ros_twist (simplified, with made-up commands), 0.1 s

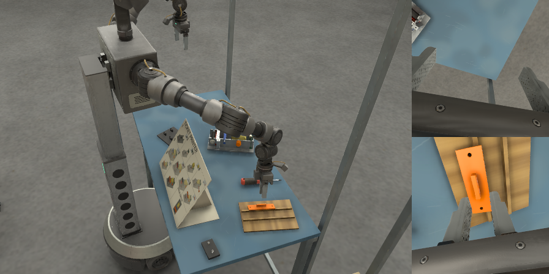R 417 -640 943, -13 -28 -95, -30 -90 31, 25. L 361 140 1333, 0 0 -100, 0 100 0, 110. Base. Camera -248 -1452 2124, 33 69 -64, 91 -42 0

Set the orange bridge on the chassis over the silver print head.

right_twist: {linear: {x: -0.006, y: -0.006, z: -0.062}, angular: {x: -0.09, y: -0.02, z: -0.04}}
right_gripper: {position: 0.025}
left_twist: {linear: {x: 0.000, y: 0.000, z: 0.000}, angular: {x: 0.00, y: 0.00, z: 0.00}}
left_gripper: {position: 0.110}
cmd_vel: {linear: {x: 0.000, y: 0.000}, angular: {z: 0.00}}
